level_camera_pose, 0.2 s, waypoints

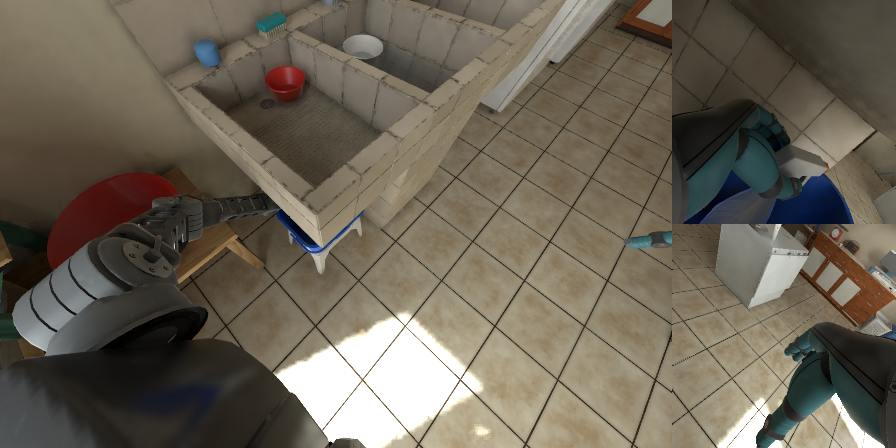R 470 295 77, -2 100 6, 90 4 -43, 96, tips 15 -12 123, 21 106 124, 4 106 125, -13 107 122. L -55 791 499, 96 25 -14, -16 7 -98, 46, tips 15 -16 124, 23 -77 125, 6 -77 126, -10 -41 67. Base. Head 45 66. Camera 1293, 0 91 41, 100 0 0
R618574269498600506590504457096t500500500i500500500m500500500r500500500 L486698375596525486484507402046t500500500i500500500m500500500r500500500 B500500500 E500500

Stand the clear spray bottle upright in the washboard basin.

L489698374596525485484504401046t500500501i500500501m501500499
